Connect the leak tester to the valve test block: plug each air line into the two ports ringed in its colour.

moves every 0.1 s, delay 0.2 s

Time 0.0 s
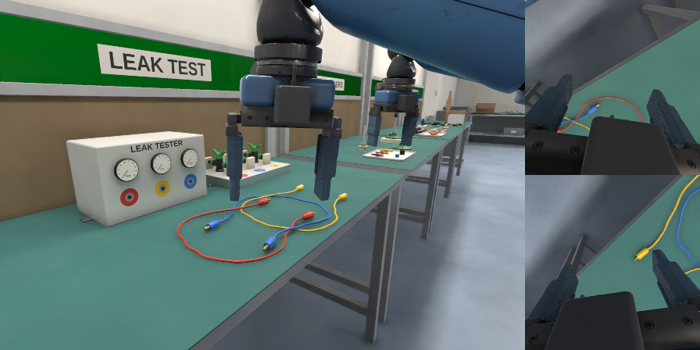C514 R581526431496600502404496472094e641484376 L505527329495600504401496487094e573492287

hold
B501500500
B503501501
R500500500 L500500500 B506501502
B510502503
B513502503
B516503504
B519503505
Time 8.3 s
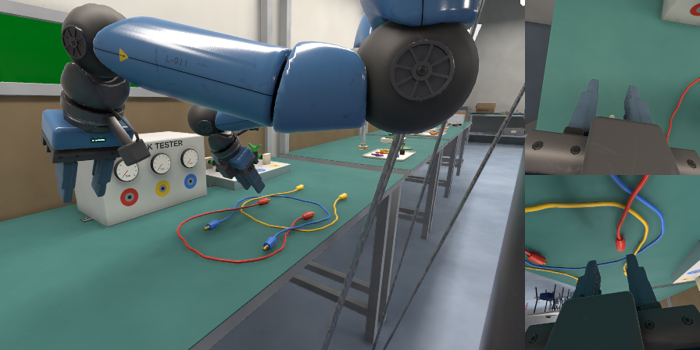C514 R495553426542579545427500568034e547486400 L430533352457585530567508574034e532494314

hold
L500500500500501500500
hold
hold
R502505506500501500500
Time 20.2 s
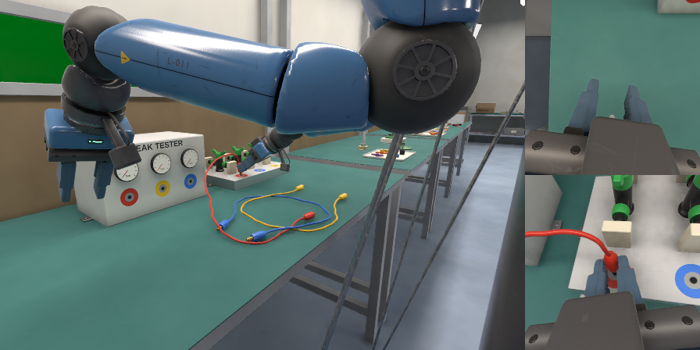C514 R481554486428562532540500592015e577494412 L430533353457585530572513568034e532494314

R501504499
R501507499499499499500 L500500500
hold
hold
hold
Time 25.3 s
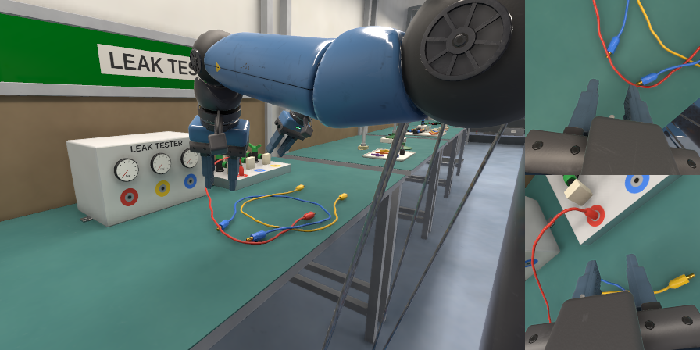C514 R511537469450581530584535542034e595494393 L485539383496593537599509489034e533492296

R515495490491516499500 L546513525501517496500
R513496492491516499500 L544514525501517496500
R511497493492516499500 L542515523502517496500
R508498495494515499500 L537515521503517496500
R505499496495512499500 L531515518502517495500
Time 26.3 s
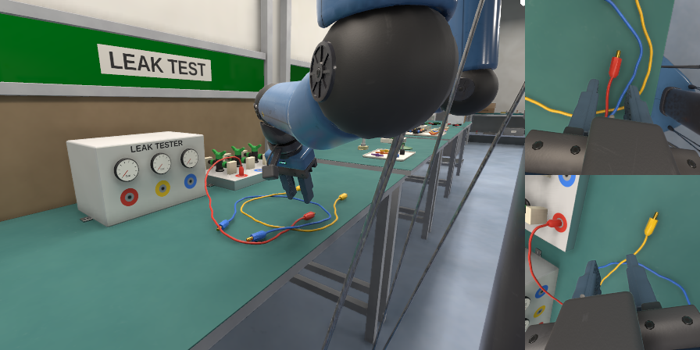C514 R521533463468590530592537488034e597494391 L523554405530589535576500435034e522494307

hold
hold
hold
L502509504500499499494
L506519507500498499500
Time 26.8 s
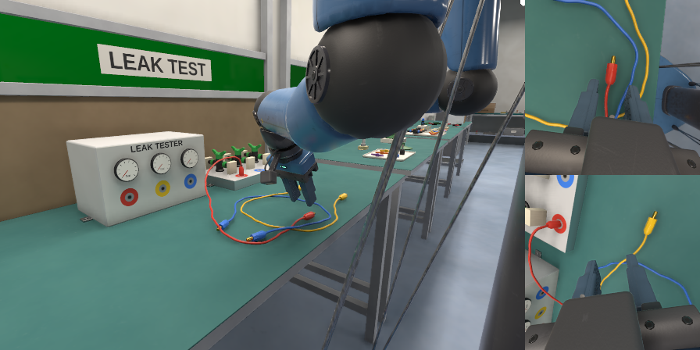C514 R521533463468590529592537488034e597494391 L524555405532588535573500432034e522494307

L508523509
L507522509500499500500
L506516506
L504510504
L502505502
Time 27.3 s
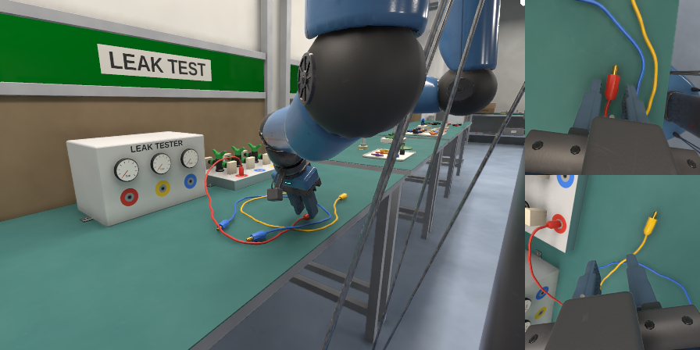C514 R521533463468590529592537488034e597494391 L527566410532588535574500433028e520495312

hold
hold
L500500500500500500472
R500500500
hold
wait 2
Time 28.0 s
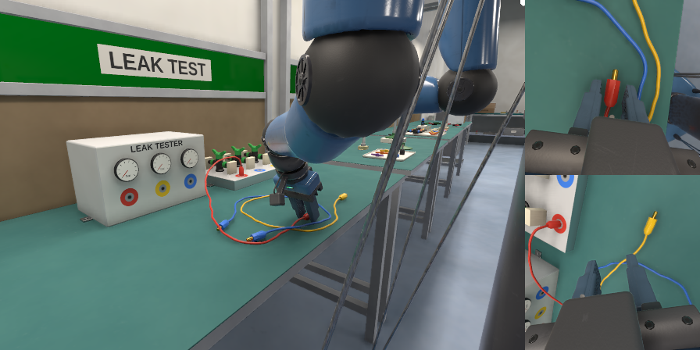C514 R521533463468590529592537488034e597494391 L528567410532588535574500433021e520495313

hold
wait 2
L499490500499499501500
L498479500499496501500
L495470499498491501500
L491465498497486501500
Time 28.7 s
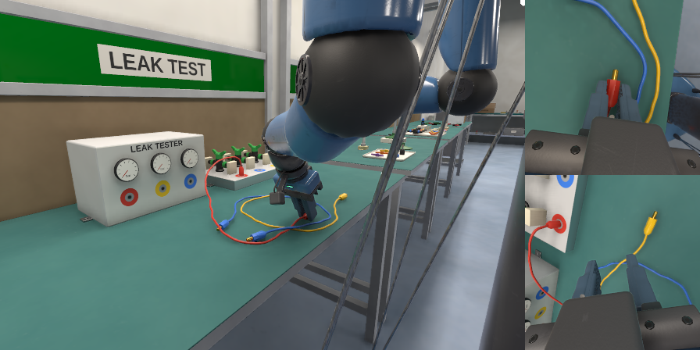C514 R521533463468590529592537488034e597494391 L527564411531589535575500434016e520495312

L484466497496483502500
L478471497496482502500
L472476496497482502500
L467479495498482502500
L463483495498482501500
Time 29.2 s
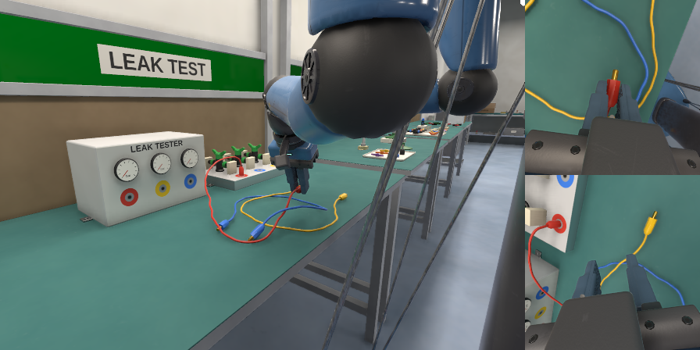C514 R521533463468590529592537488034e598494391 L519547409518591537591499459016e521495308

L459486494498483501500
L456489494499483502500
L454493494499482502500
L452496494499482502500
L450499494500482502500
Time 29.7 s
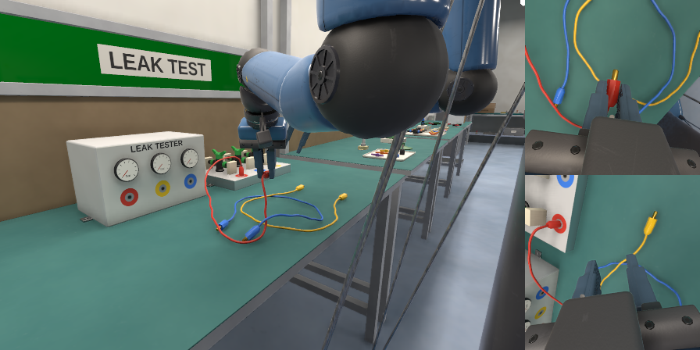C514 R521533463468590529592537488034e598494391 L497539405503593538600500491016e523495309

L449503494500482501500
L450506495500482501500
L450508496501482502500
L451510496501482502500
L453512497501482502500
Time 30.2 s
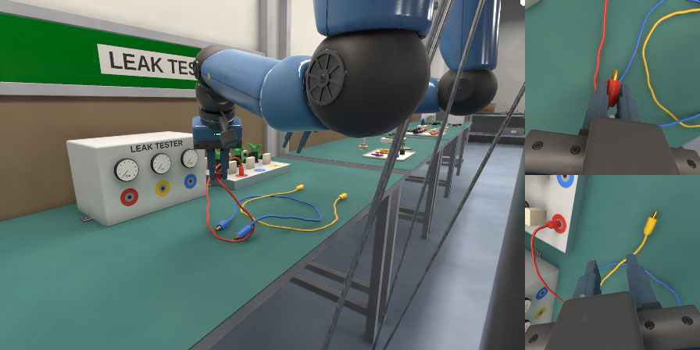C514 R521533463468590529592537488034e598494391 L469540401489593536597502526016e521495315

L455514498502483501500
L458516499503483501500
L461516501503482502500
L466516503503482502500
L471515504503483502500
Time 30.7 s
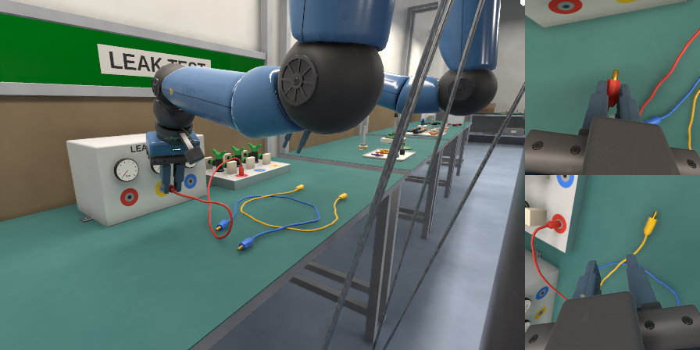C514 R521533463468590529592537488034e598494391 L444548399475591533582502557016e514495323

L478511505503485501500
L484507506503488501500
L489505506502492501500
L492502506
L496500504
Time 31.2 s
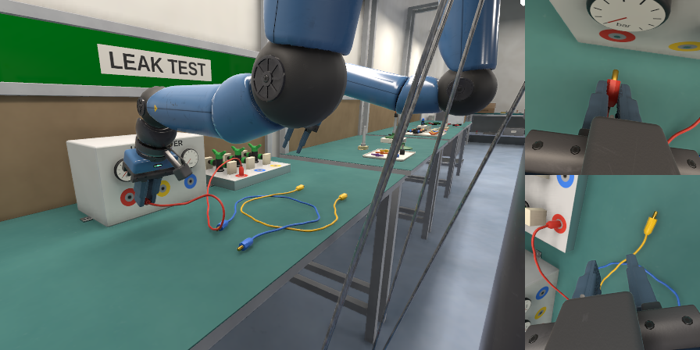C514 R521533463468590529592537488034e598494391 L431554401464589530563500577016e508494328

L499499501500500500500
hold
hold
hold
hold
L496501504
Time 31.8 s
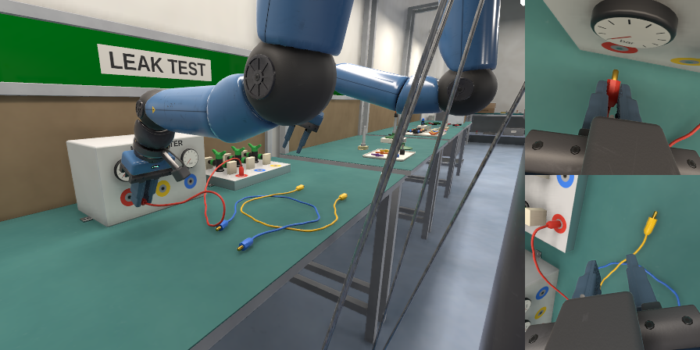C514 R521533463468590529592537488034e597494391 L430554402463588529562500578016e507493329

L491501508
L490500509
L492500507
L494500505500500501500
L494499505
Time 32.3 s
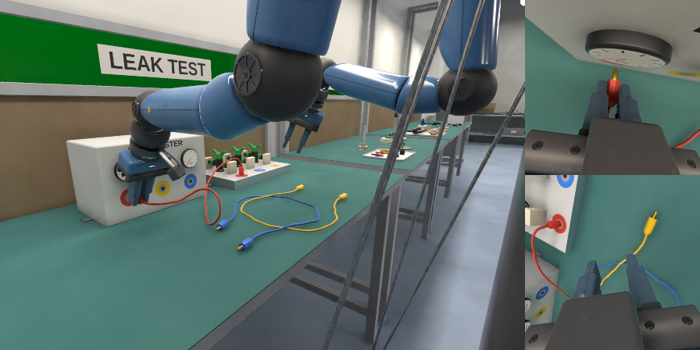C514 R521533463468590529592537488034e598494391 L426555406464588529562500578016e504492333

L494498506501500501500
L492498507502500501500
L490498510502500502500
L488497511502500503500
L487496513503500503500
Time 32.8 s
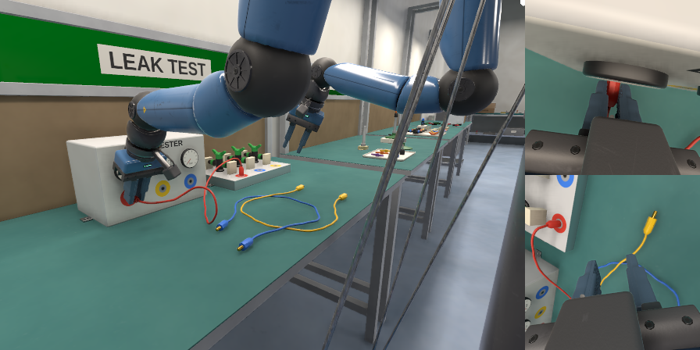C514 R521533462468590530592537488034e598494391 L422554408462587530562500579016e501491335

L486494513504500504500
L485494514
L485494514504500504500
hold
hold
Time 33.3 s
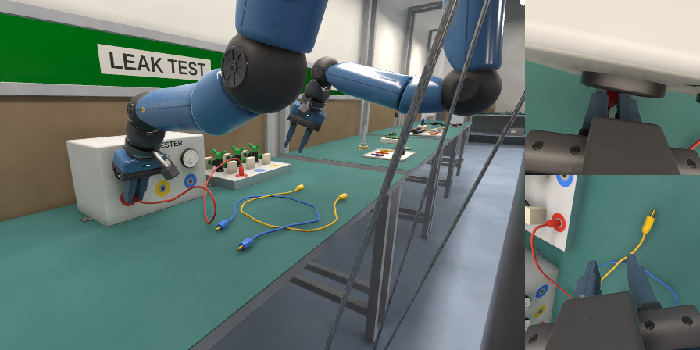C514 R522533462468590530592537488034e598494391 L422554408462587530562500578016e500491336

L490496509502500502500
L495499504501500500500
L499500501500500500500
L502501499499500499500
L502501499
